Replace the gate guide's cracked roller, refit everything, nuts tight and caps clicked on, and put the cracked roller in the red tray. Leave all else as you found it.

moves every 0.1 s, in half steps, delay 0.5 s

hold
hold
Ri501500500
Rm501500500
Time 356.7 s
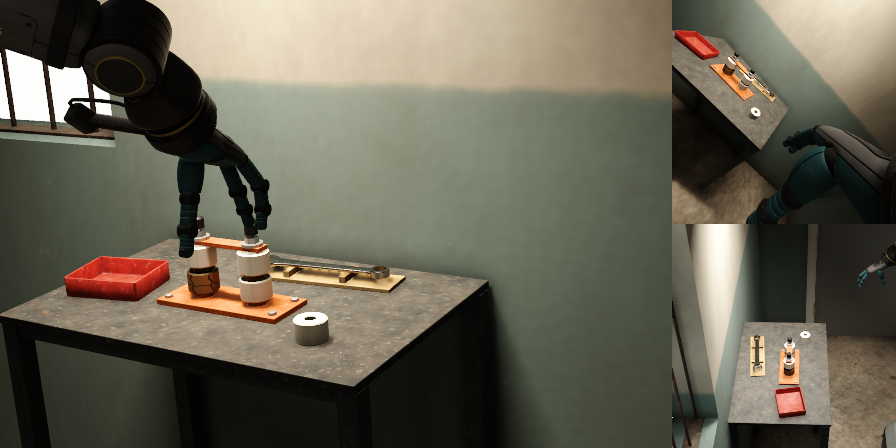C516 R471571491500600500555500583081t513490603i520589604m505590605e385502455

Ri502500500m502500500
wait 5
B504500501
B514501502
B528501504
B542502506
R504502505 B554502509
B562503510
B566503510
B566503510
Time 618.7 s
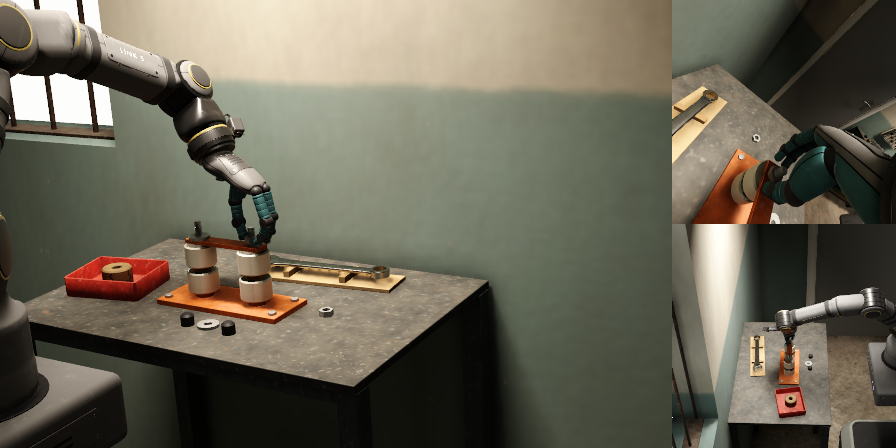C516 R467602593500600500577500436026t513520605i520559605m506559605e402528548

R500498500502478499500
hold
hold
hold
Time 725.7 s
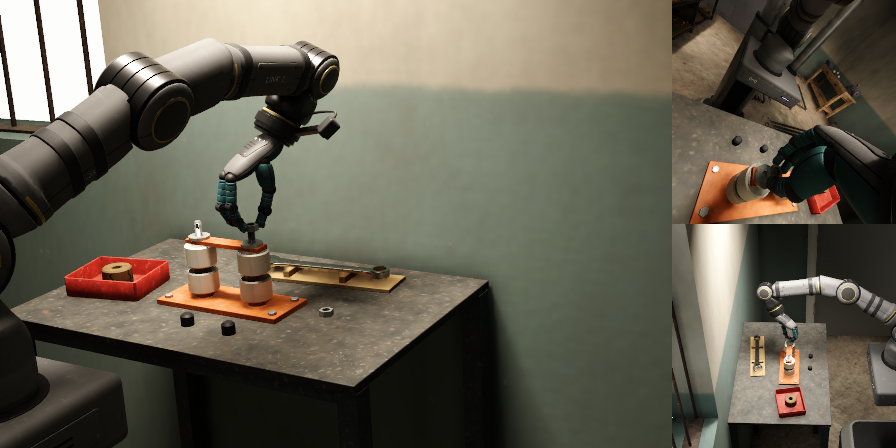C516 R467598593500600500409500459012t513527604i520552605m506551604e446547542

R500514500
R500518500
R502516499500506500500t501506498
R502510499500542500500t501504499i499496499m500500501
R502504499500584500500
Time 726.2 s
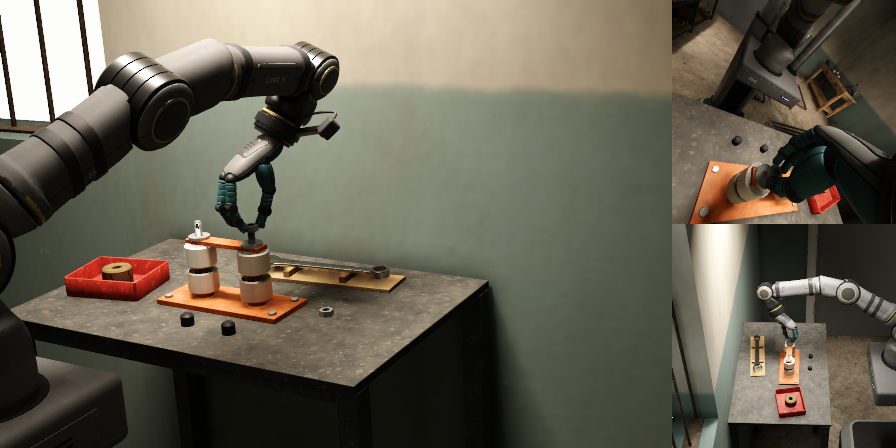C516 R467598593500600500409500459012t513527604i520552605m506551604e446547542

R500502500500618500500t502504499
R500502500501632502500t502505499i500495499m500499499
R500500500501636502500t503506499m500498499
R500500500503636500500t503507498
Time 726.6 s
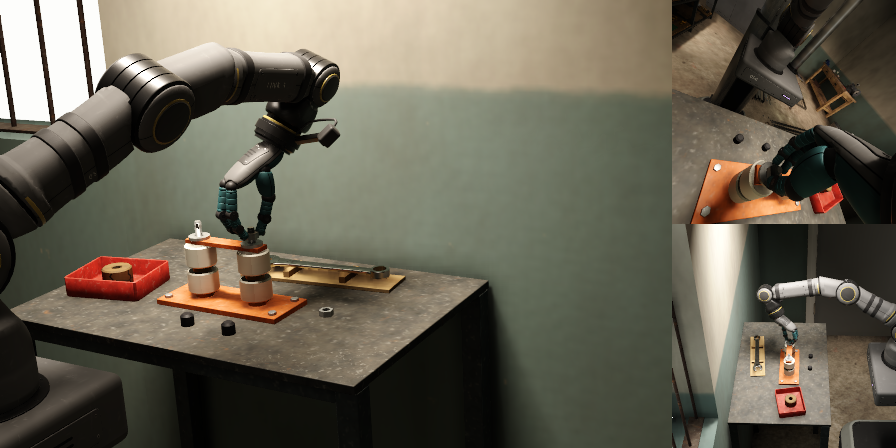C516 R467601593500600500408500461011t513527604i520552605m506551604e446547542

R500500500500636500500
R499500498500636500500
R499500498501636502500
R499500498502636499500
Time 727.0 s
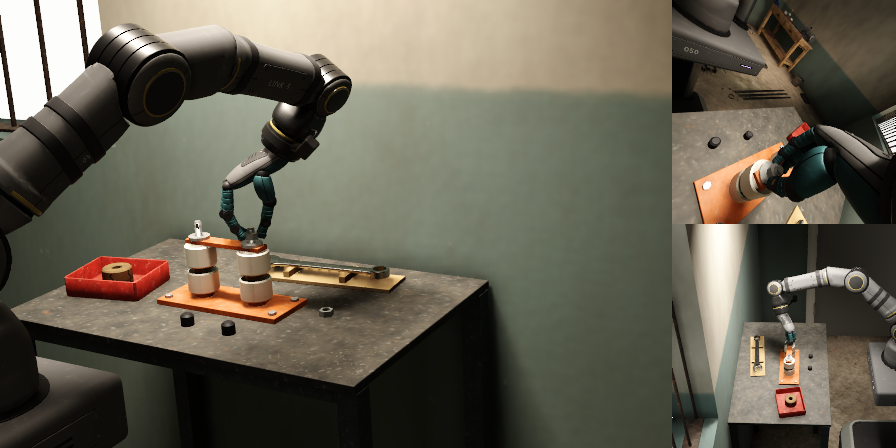C516 R467601593500600500402501522011t512527604i520551605m506551605e448538532

R498500501502636499500
R497500500500632500500
R498500501502616499500
R497500502502596499500
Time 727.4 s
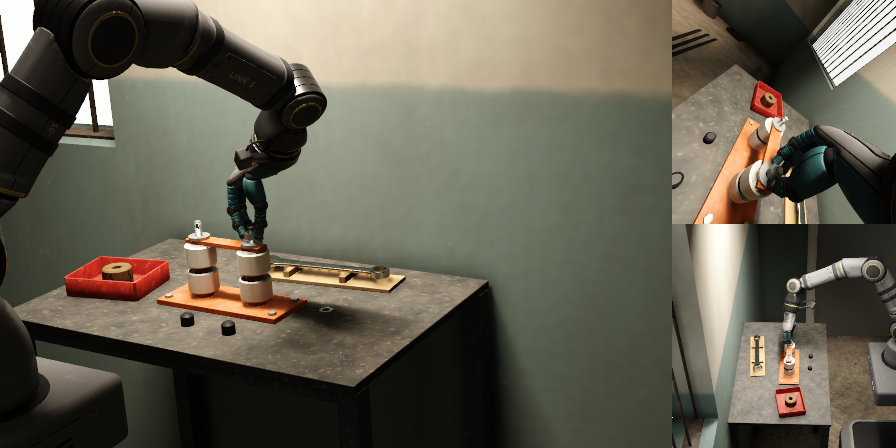C516 R467601593500600499446501584011t512526604i520550605m506550604e439524520

R498500504502580499500
R496500505502572499500
R496500505500572500500
R496500505500572500500
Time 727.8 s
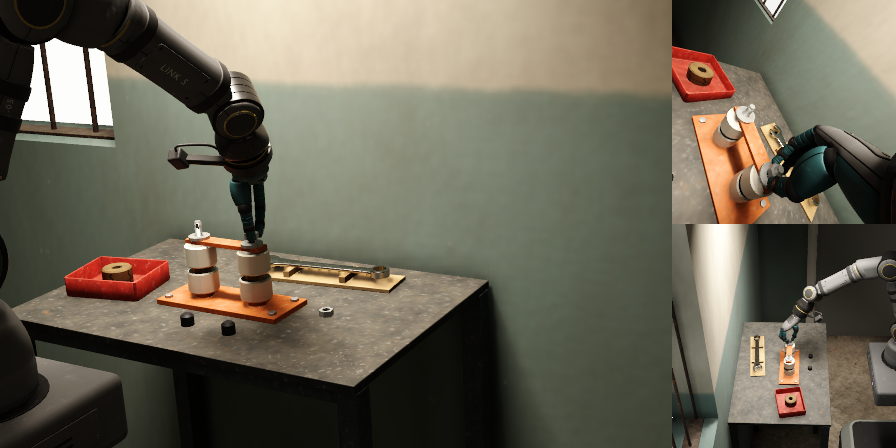C516 R467601593500600499519501598011t512527604i520551605m506550604e424515515

R499500506499576498500t505506498i498495498
R501498504499588498500
R501498504498608497500
R502498506498624497500
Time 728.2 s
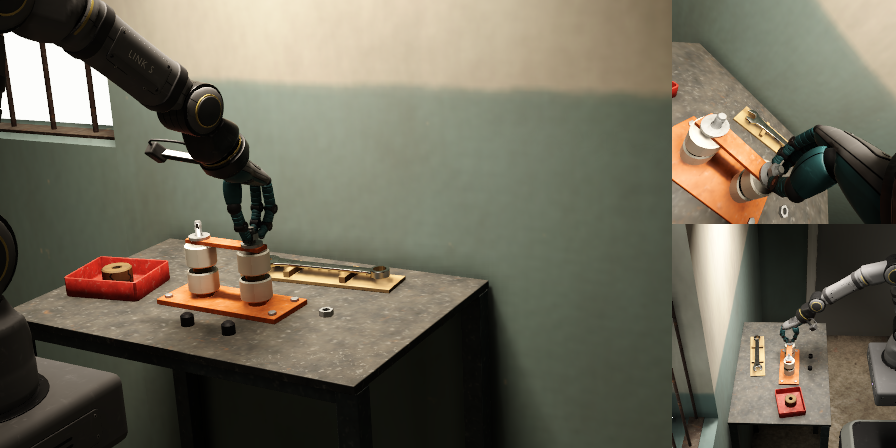C516 R467601592499600500562501578011t512527604i520551605m506550604e414512517

R502498506498632497500
R499498506498636497500
R501498504498636497500
R499498506499636498500
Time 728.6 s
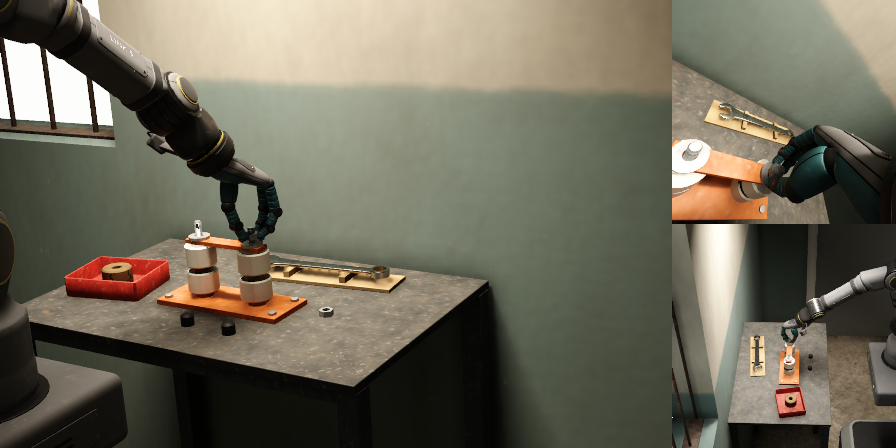C516 R467601592498600500590502543011t512527604i519551605m506551605e408513522

R501498504499636498500
R501498504498636501500
R501498504498636501500
R501498504498634501500
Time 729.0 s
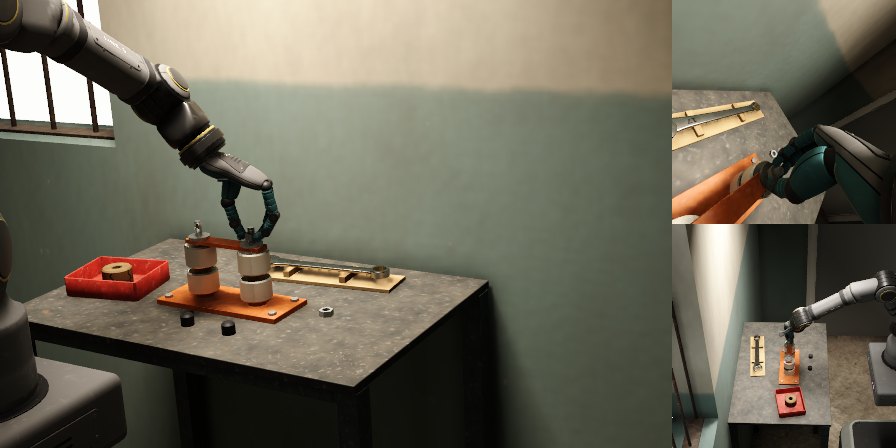C516 R467601592499600501595501470012t512526604i519551605m506550604e405518535

R501498502498632501500
R501498502498604501500
R501498502498562501500
hold
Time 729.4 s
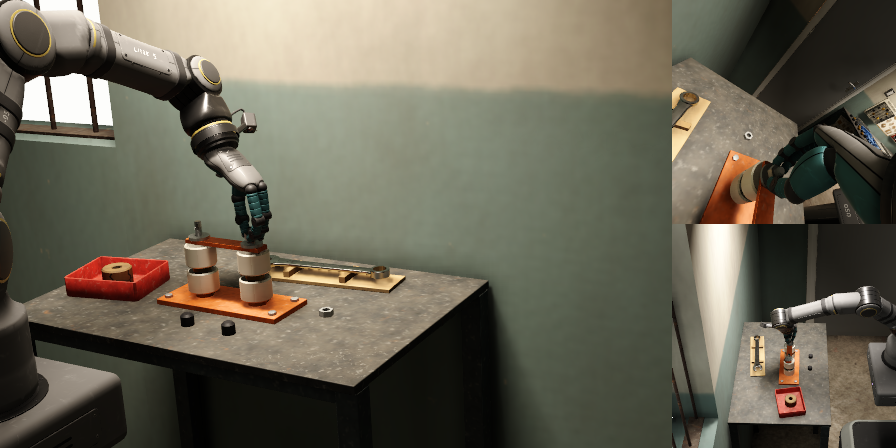C516 R467601593500600501547501412012t512526604i519551605m506551605e408531550

Rt503506499m499497498
hold
hold
Rt502504499i500496499m500498499
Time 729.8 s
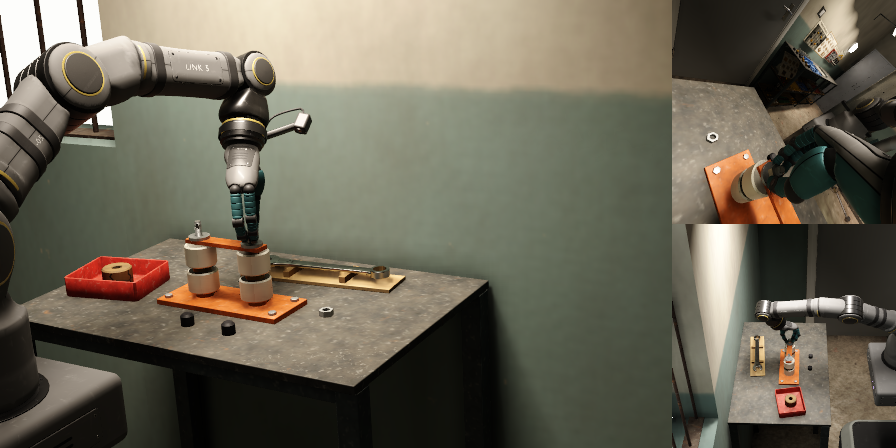C516 R467601593501600501477501403012t513527604i519552605m506551605e422546558

R500500500t500501500i500499500m501500500
Rt500499500i500501500m501501501
Rt500498500i500502500m500502501
Rt501498500i500502500m500503500
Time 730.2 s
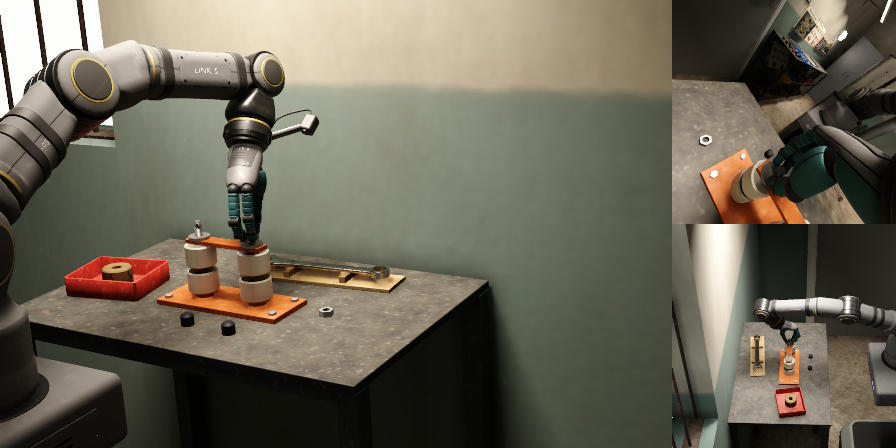C516 R467601593501600501474501403013t512527604i520552605m505551604e423547558

Rt501497500i500503500m500503500
Rt500497500i500503500m500504500
Rt500497500i500503500m500504500
Rt500497500
Ri500502500m500502500
hold
R502500499
R502502499500488500500t500499500
